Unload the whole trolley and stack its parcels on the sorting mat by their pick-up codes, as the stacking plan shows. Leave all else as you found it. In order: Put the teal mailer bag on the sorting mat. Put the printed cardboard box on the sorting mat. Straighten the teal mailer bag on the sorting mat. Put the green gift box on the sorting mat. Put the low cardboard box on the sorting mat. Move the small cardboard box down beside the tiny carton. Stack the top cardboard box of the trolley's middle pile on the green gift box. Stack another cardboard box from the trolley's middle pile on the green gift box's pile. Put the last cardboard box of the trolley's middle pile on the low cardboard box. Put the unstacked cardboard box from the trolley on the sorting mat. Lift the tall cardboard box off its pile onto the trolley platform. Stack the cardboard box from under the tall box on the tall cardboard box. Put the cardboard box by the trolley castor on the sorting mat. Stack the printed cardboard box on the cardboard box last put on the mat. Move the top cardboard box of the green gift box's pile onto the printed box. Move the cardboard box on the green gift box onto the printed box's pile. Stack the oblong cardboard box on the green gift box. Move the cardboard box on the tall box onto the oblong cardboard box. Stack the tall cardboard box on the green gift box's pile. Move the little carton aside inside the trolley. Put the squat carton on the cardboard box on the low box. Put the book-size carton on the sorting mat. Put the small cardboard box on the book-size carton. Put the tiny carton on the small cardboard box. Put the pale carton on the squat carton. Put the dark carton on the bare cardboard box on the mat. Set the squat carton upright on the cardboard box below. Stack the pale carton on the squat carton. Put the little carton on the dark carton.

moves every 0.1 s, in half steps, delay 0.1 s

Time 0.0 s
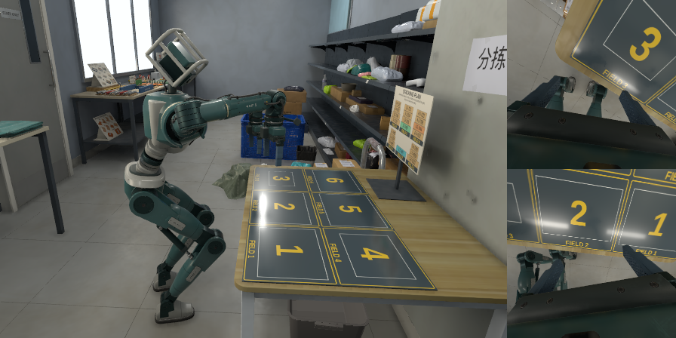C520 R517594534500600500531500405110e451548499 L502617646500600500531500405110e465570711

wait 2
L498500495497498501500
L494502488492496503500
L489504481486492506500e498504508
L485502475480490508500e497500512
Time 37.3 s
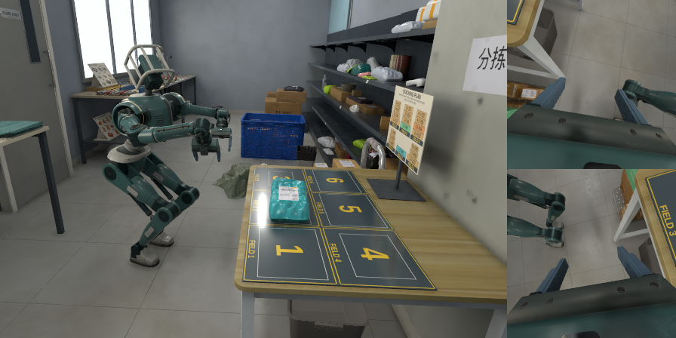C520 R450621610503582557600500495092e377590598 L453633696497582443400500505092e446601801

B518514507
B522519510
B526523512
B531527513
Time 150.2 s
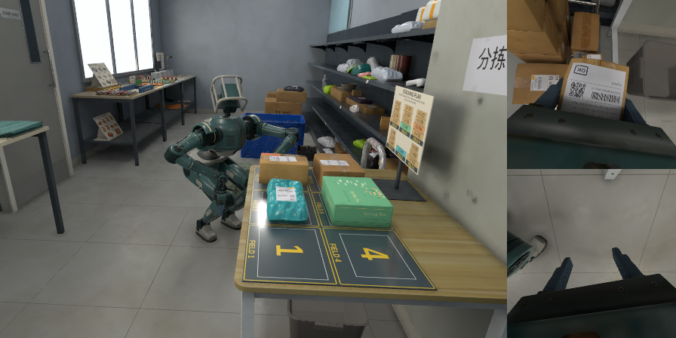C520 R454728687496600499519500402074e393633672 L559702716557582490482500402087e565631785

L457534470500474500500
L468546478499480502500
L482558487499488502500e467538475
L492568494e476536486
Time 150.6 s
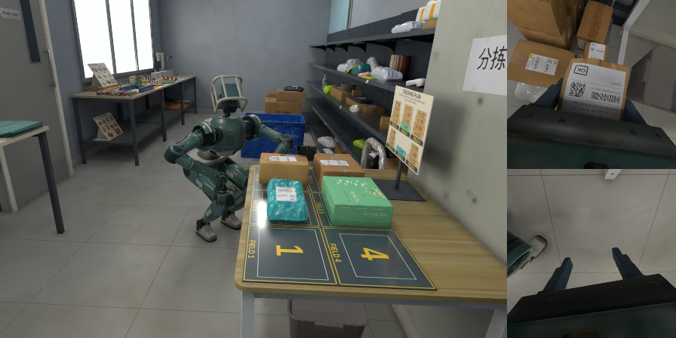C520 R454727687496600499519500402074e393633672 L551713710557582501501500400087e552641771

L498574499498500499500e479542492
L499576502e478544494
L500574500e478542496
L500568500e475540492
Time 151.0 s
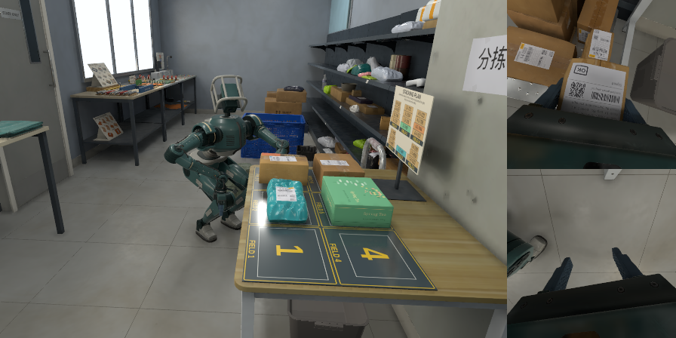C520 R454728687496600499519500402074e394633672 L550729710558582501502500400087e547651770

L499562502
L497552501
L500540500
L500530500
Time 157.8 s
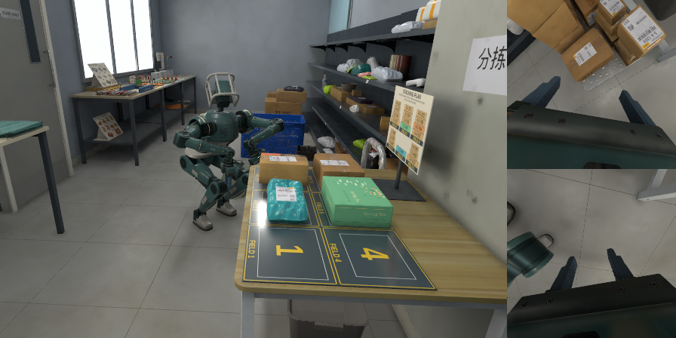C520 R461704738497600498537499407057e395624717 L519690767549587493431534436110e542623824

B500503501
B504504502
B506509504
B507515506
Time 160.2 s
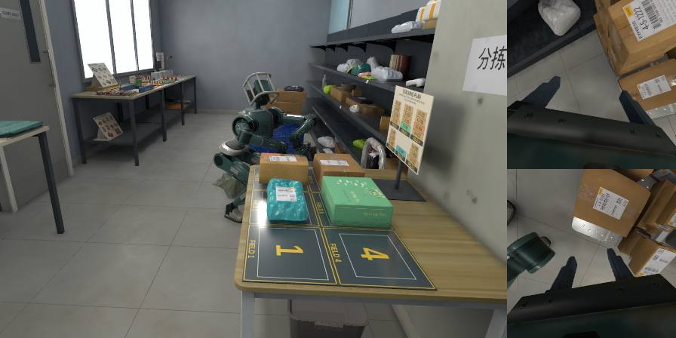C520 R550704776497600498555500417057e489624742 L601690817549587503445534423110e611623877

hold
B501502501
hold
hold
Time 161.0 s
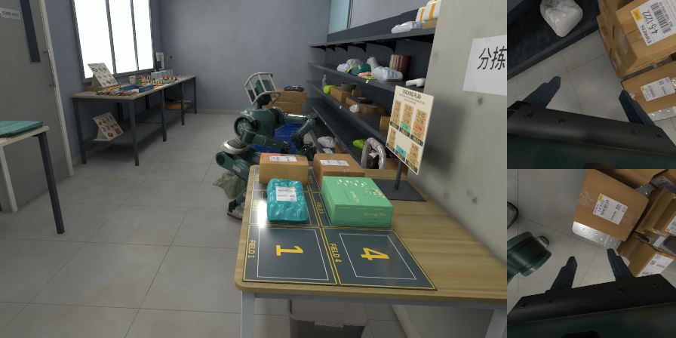C520 R553703776497600498556500417057e491624743 L603690817549587503444534425104e612623878

R552474470500494500500 L522490482512524503493
R562470463500492500500 L526488477513530504500
R569468458500492500500 L528486474514532507493
R573464455500492500500e546480511 L532484471516534508500
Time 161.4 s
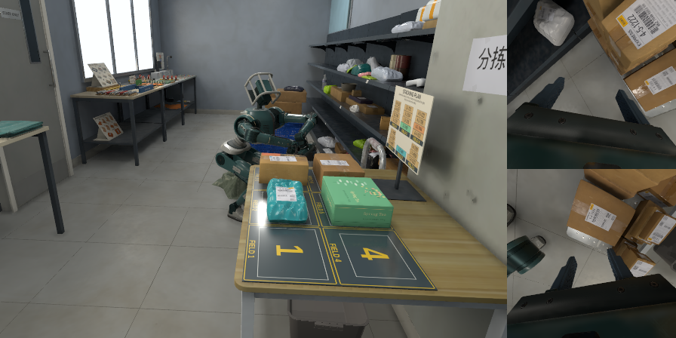C520 R567697768497600498560500420057e500622744 L609687812546589502427539443089e612621878

R573464455500492500500 L531486473517534506493
R572466457498492499500 L531486473515534505500
R574466456498492499500 L531486473515534505493
R574466456498492499500 L531486473515534505500
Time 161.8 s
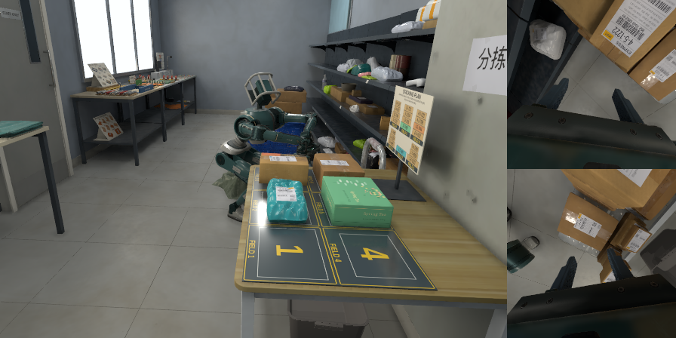C520 R583689758497600498565500424057e511619748 L615684806542591502414540469075e611620876

R572466457500494500500 L530486475514534507493
R566468461501494498500 L527486475514532507500
R557472465499494497500e551492527 L524488478513528504493
R542480473498496499500 L519492485510520503500
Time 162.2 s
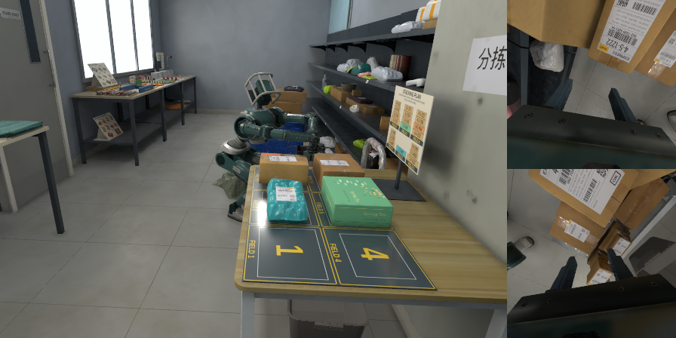C520 R597682750497600498569501427057e524619754 L621681800538592503408538495060e609620873

R529486481498496499500 L513496491506512501493
R516494490 L504498495502506501500
L501498498500502500493
hold
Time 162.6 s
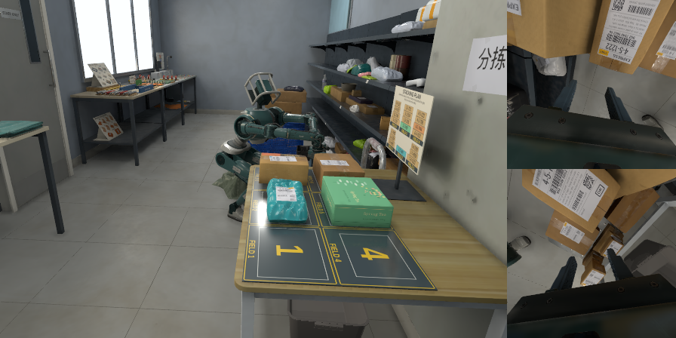C520 R601680747497600498570500429057e528619756 L623680799537593503407537501046e608620872

L500500500
R500502500 L500502500
R504510500 L503512499
R509522500 L505524498
R515540501500498500500 L508540497500498500497
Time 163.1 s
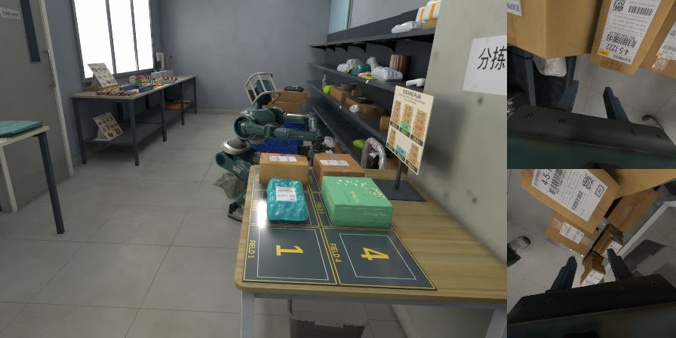C520 R602681747497600498570500429057e528619756 L623681799538593503407538501046e608620871

R520554501 L511554496e494524486
R519566498 L512568494500498500500
R516570499498498499500 L509572495500498500500
R511570501 L505570498
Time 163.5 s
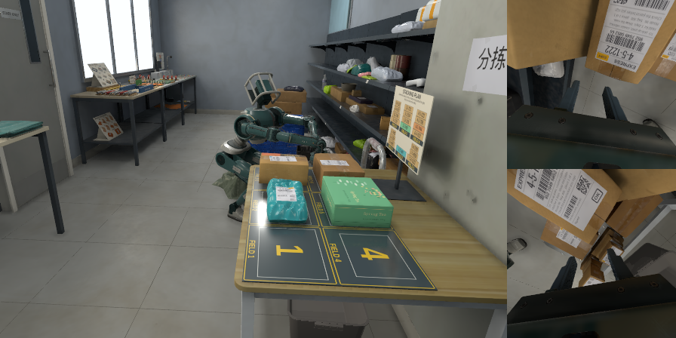C520 R605694747497600498571500429057e534628760 L626695798537593504407537500043e606629869

R506562501 L503560499
R503544499 L500544500
R502530501 L500532500
R506516510e505502507 L499516493
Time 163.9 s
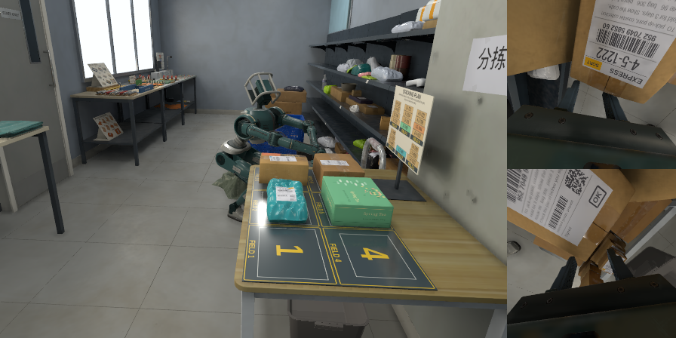C520 R607706747497600497571500430057e536633762 L626706798537593504407537499043e605634868

R512504517 L497504483
R513498519 L496498480
R512500517 L497500483
R512502517 L499500484
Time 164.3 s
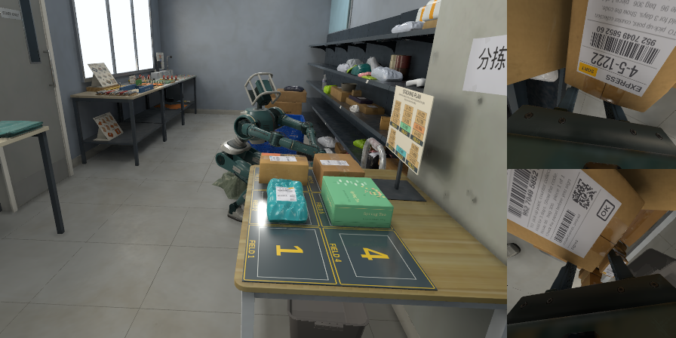C520 R609708751498600497571499430057e538634764 L626708794537593504407537499043e601637864

R511500519 L498500486
R508500520 L495498487
L494498488
hold
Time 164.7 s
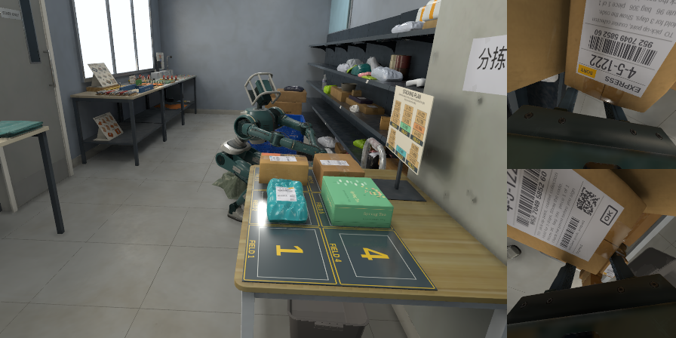C520 R610707751497600496570499428059e539634765 L626708793537593504407537499044e600637863

hold
R507494519503494499495 L494492488
R507486519 L494484488
R503470521503496499495 L494466488498502499500e499478493
R499454524503500499500 L495448487498506499500e504464502
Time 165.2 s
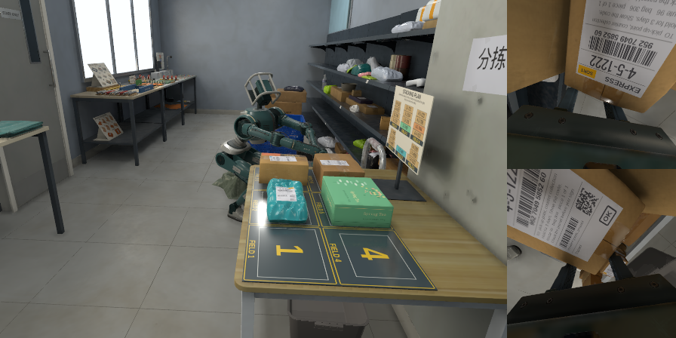C520 R610706751497600496570499428055e538632764 L626707793537593504407537500044e601635864

R494436526503504499500 L498432486500510500500e504458502
R491424529503508499500 L498422486499514502500
R486418529503512499495 L498414486498516499500
R485414531503514499500e480446486 L501410485498520499500
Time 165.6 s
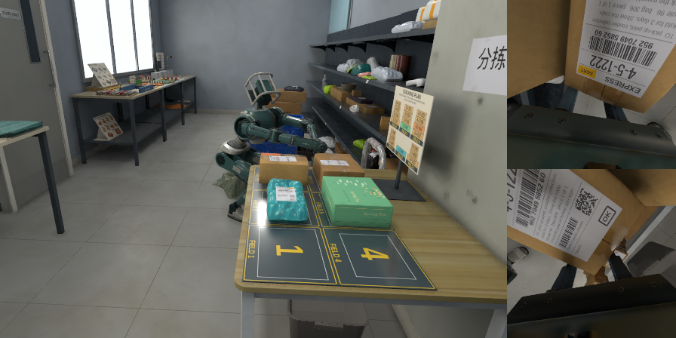C520 R608694751497600496564499423055e535626761 L627695793538593502407537506044e604628866

R483412532502516501500 L499408484500520500500
R483412532502516501500 L496410485499520502500
R485414531503514499500 L495412482499520502500
R485414531503516499500 L497410483500520500500
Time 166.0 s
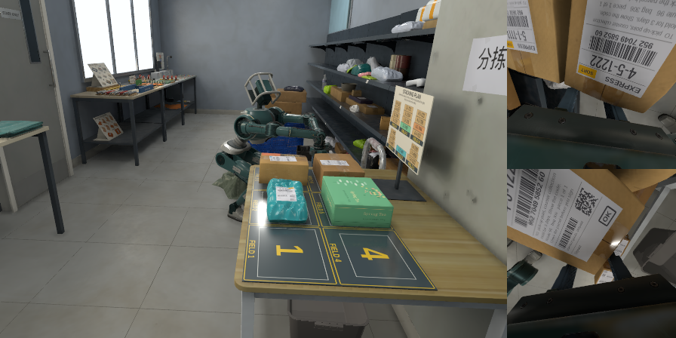C520 R603674754497600497550499414055e528614757 L628675792537593495410537522044e606617870

R485412531503516499500e486454502 L495410482498520499500e489454499
R487412532500516500500e488452506 L494412484497520501500e487454498
R487410532500516500500e489456508 L493410483499520502500
R488414530501516498500e491458509 L493412481500520500500
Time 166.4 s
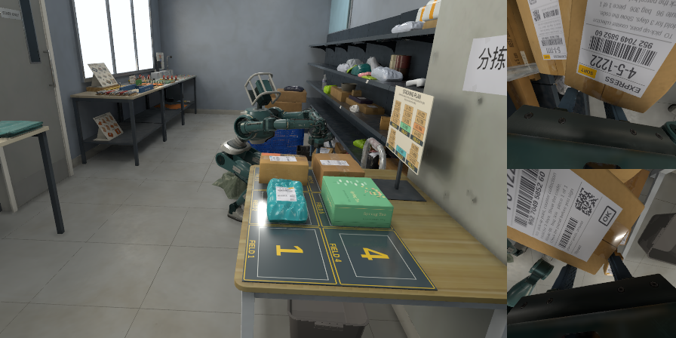C520 R598656758496600498536499407055e525605758 L630656791536593489415537536044e606608872

R489422528501514498500 L491422482498518499500
R491430527501512498500 L491430482497516501500
R496448522503508499500 L489448486499512502500
R499466520503504499500 L488464488500508500500
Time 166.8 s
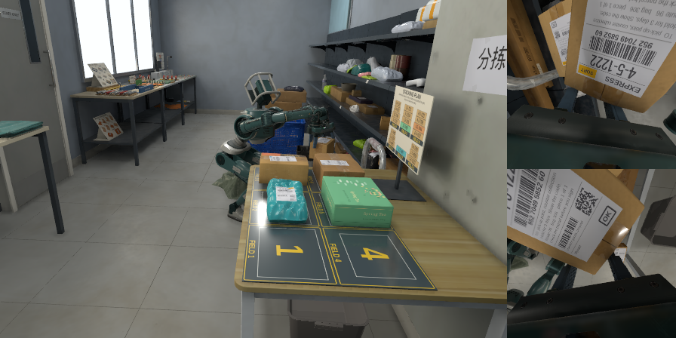C520 R595640761496600498523499403054e523599759 L630641789534593484420537547044e603603871

R501478516500500500500 L488480488
R505488513
hold
hold
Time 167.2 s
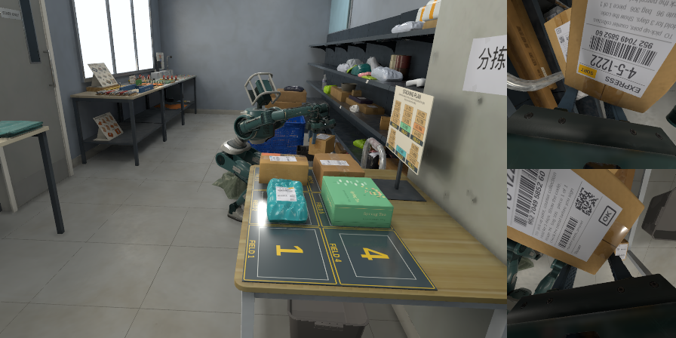C520 R594637761496600499520499402054e523598759 L630638789533593484422537550044e602602871

L486494491
R506490514501496498505e503488504 L486490491e494488495
R506480514e503478504 L486478491e494478495
R507466512e505466504 L486466491e492466494
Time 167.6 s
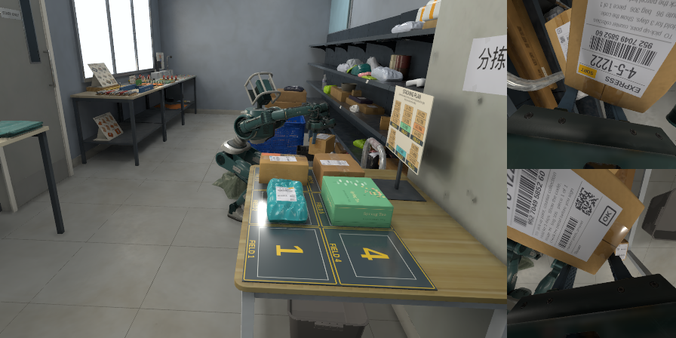C520 R594635762496600499520500402054e522595759 L630636789534593484422537550044e603600871

R506456512e505458504 L487456489e493458492
R506446512e504452506 L486446491e491452491
R507442512e505452507 L486442491e489450490
R507448512e506452505 L488448492e491452491
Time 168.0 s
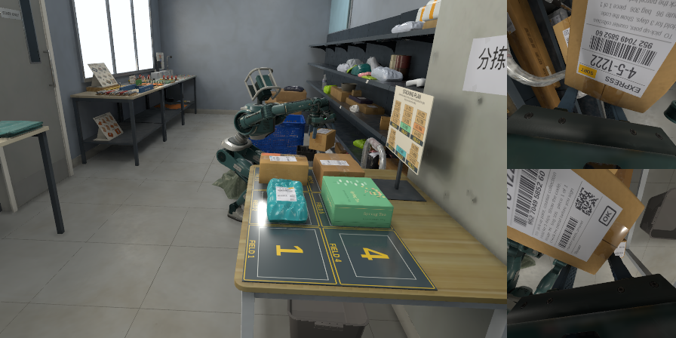C520 R594625761496600499521500402054e523586760 L630625789534593484422537550044e602590871

R505450513e505454504 L486452491e493454492
R505456513e505456504 L486456491e495456493
R507456512e505456504 L486456491e495458493
R507454512e505456504 L489454490e493456492
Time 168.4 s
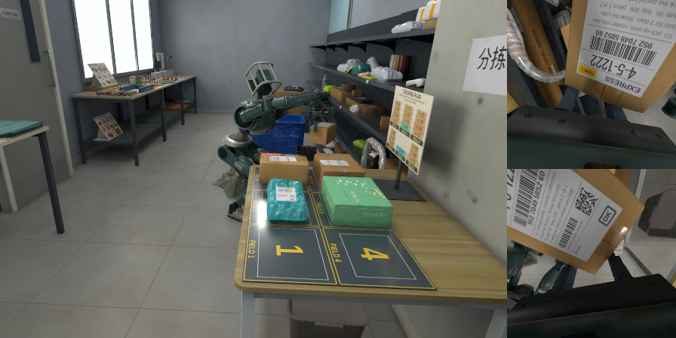C520 R594615761496600499520500402054e523576760 L630616789534593484422537550044e602581871

R507454512e505454504 L486454491e493454492
R505454513e505454504 L486454491e494454495
R506454512e505454504 L486456491e495456493
R506454512e505456504 L486454491e493456492
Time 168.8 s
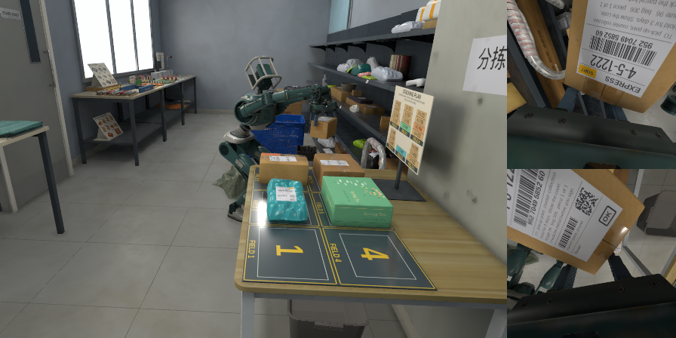C520 R594606761496600499520500402054e523567760 L630606789534593484422537550044e602571871

R507456512e505458504 L486456491e493458492
R506458514e505458504 L488458492e495458493
R507464512e504460502 L486466491e496460494
R506476512e502470501 L486476491e498470495
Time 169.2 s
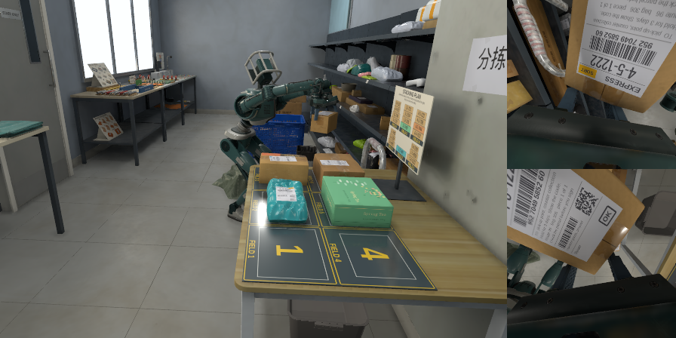C520 R594597761496600499521500402054e523558760 L631598789534593484422537550044e602562871

hold
hold
R507496512
hold
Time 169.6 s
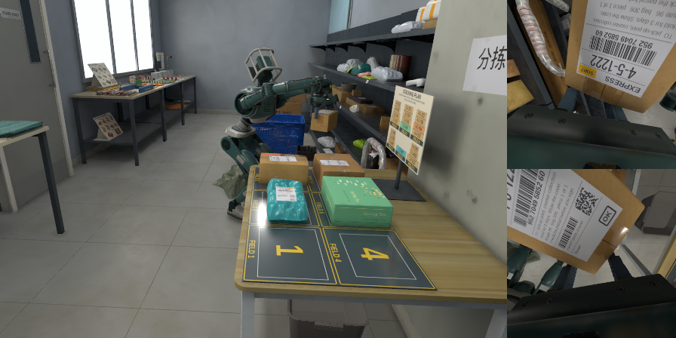C520 R594597761496600499521500402054e522556759 L630597789534593484422537550044e603561871

hold
hold
B498496495
B496490486
B493483475
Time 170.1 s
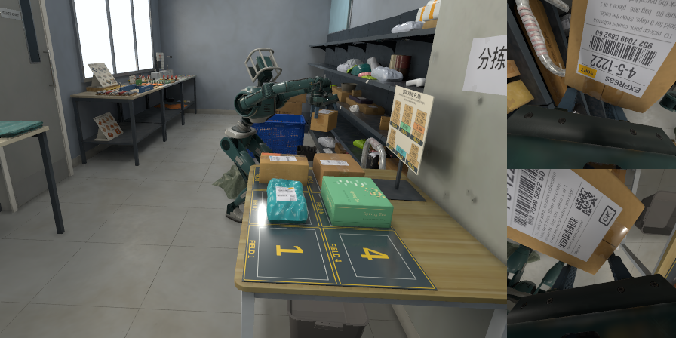C520 R594597761496600499520499402054e522556759 L630597788533593483422537550044e602561870

B489477466
B487472460
B485469456
B485468453
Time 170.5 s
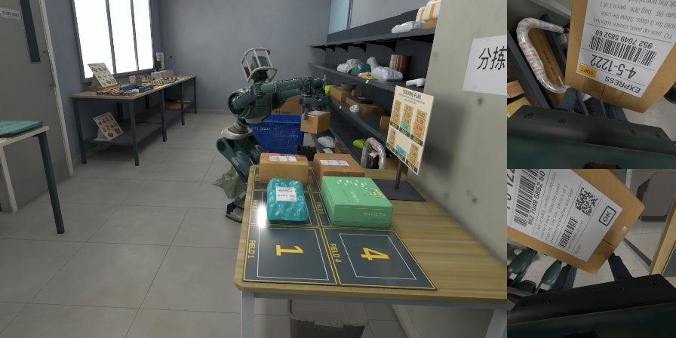C520 R570596745496600499509499400054e494556750 L609597768531593480428537558044e588561850

B485468452
B486470455
B487472459
B489477466
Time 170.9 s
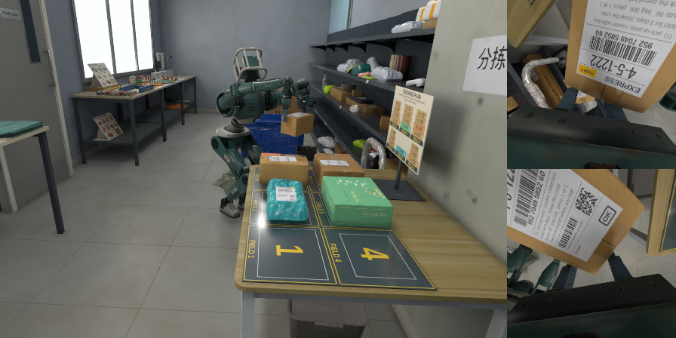C520 R541597731496600500496500400054e471556746 L583597749529593476436537567044e575561835

R510496511 B492483475
B495489484
B498495492
B499495489
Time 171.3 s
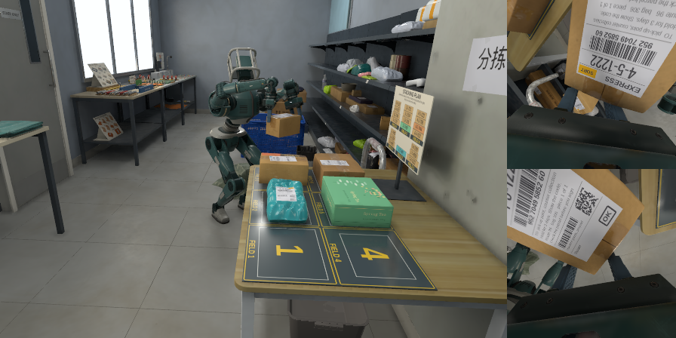C520 R521597723496600500488500401054e452556744 L564597738527593474442537572044e564561824

B498490476
B497482459
B496475445
B494471436
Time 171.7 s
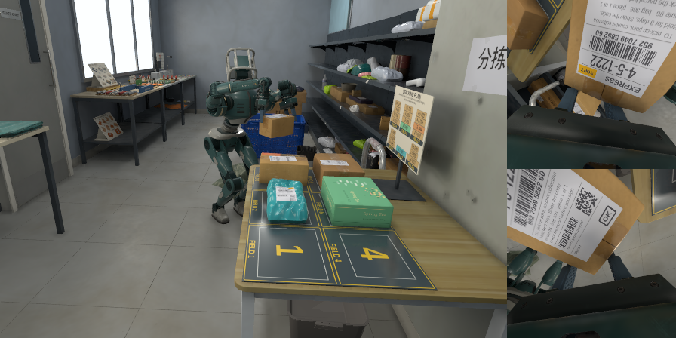C520 R504596717496600500479499402054e433556744 L548597727524593471448537577044e553561811

B494471434
B494473438
B495476445
B497481457
